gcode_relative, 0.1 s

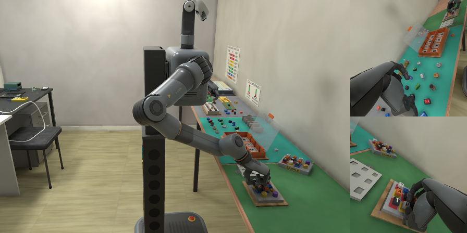R 286 -398 36, 9 -2 -100, 96 -25 9, 4, tips 17 30 108, 25 57 109, 6 45 65, -13 43 58. L 300 398 171, 1 0 -100, -79 61 -1, 27, tips 17 -17 107, 27 -76 109, 6 -44 75, -13 -40 67. Base. Camera -183 -1232 644, 14 93 -34, 99 -14 2

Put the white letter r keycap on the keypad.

T1 G91 G1 X0.0 Y0.0 Z0.0 A0.0 B-0.2 C0.0 S6.1
T1 M100 (index) 0.0 1.5 0.0
T2 G91 G1 X0.0 Y0.0 Z0.0 A0.0 B0.0 C0.0 S26.6
